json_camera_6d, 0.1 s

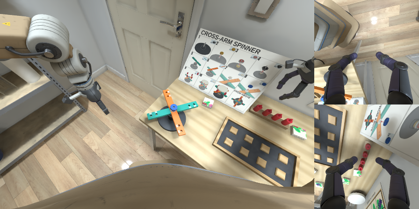R 534 -55 517, -1 54 84, 35 -79 51, 45, tips 0 -31 146, 0 30 147. L -241 12 532, 0 54 84, -69 -61 39, 46, tips 0 31 146, 0 -31 147. Base. Camera 586, 0 -54 -84
{"right": {"position": [0.534, -0.055, 0.517], "rotation": [-0.937, -0.299, 0.181, 0.350, -0.786, 0.510], "gripper": 0.045, "thumb": [0.000, -0.031, 0.146], "index": [0.000, 0.030, 0.147]}, "left": {"position": [-0.241, 0.012, 0.532], "rotation": [-0.726, 0.579, -0.372, -0.688, -0.611, 0.391], "gripper": 0.046, "thumb": [0.000, 0.031, 0.146], "index": [0.000, -0.031, 0.147]}, "base": [0.000, 0.000, 0.000]}

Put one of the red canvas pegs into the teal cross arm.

{"right": {"position": [0.538, -0.026, 0.566], "rotation": [-0.932, -0.307, 0.191, 0.362, -0.787, 0.499], "gripper": 0.045, "thumb": [0.000, -0.031, 0.146], "index": [0.000, 0.031, 0.146]}, "left": {"position": [-0.241, 0.012, 0.532], "rotation": [-0.725, 0.579, -0.372, -0.688, -0.610, 0.392], "gripper": 0.047, "thumb": [0.000, 0.031, 0.146], "index": [0.000, -0.032, 0.147]}, "base": [0.000, 0.000, 0.000]}
